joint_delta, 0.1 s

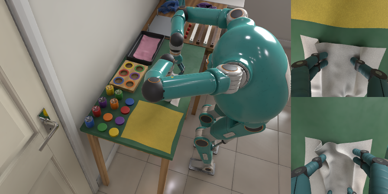R joints 98 39 -69 122 81 -95 -78, 356 -14 30, -1 1 -100, -100 -1 1, 67, tips 0 -42 145, 12 40 147, -12 42 146. L joints 111 67 -93 134 -96 72 92, 363 144 16, 0 -1 -100, 100 0 0, 56, tips 0 36 145, 12 -37 146, -12 -37 146. Torso joints 387. Base. Camera 181 1010 1009, 21 -62 -76, -94 -33 1

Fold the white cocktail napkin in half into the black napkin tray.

R505501505500508496501499t500500500i500501500m500499500 L497499497503494499503489t500490499i500507500m500507500 B500500500
